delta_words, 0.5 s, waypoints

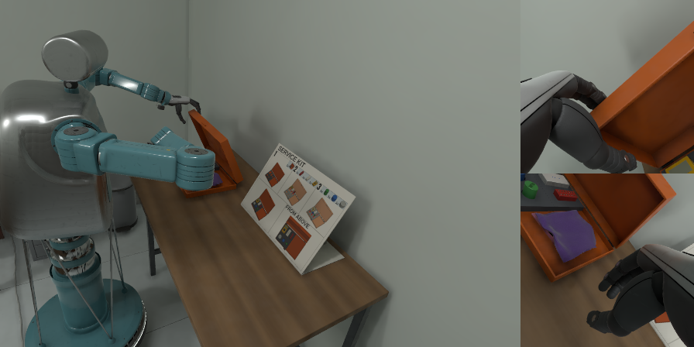R -201 598 1005, 0 100 0, 64 0 77, 30, tips 15 24 124, 21 69 125, 4 69 125. L -281 504 1463, 42 87 25, -75 49 -45, 70, tips 16 -4 125, 21 -89 126, 4 -90 126. Base. Camera 730, 6 47 88, 99 -12 0

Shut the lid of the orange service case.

R right 0 tipaway 0 open 1t500500501i500500500m500500500 L left 60 down 64 near 36 tipaway 4 tipright 7 open 1t500500500i500499500m501500500 B500500500
